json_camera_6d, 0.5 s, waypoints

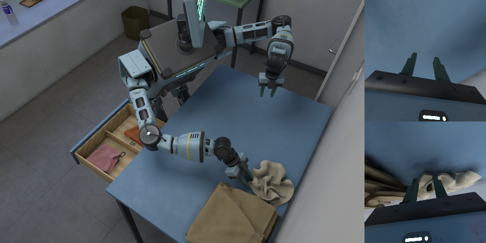R 291 260 1249, 59 73 35, 51 -67 53, 35. L 427 -138 1432, 3 64 77, 100 5 -7, 41. Base. Camera 1962, -3 -63 -77
{"right": {"position": [0.291, 0.260, 1.249], "rotation": [-0.622, 0.138, 0.771, 0.514, -0.671, 0.535], "gripper": 0.035}, "left": {"position": [0.427, -0.138, 1.432], "rotation": [0.083, -0.764, 0.639, 0.996, 0.046, -0.074], "gripper": 0.041}, "base": [0.000, 0.000, 0.000]}

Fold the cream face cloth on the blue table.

{"right": {"position": [0.300, 0.265, 1.245], "rotation": [-0.621, 0.139, 0.771, 0.514, -0.670, 0.535], "gripper": 0.035}, "left": {"position": [0.427, -0.138, 1.432], "rotation": [0.083, -0.764, 0.640, 0.996, 0.046, -0.074], "gripper": 0.041}, "base": [0.000, 0.000, 0.000]}
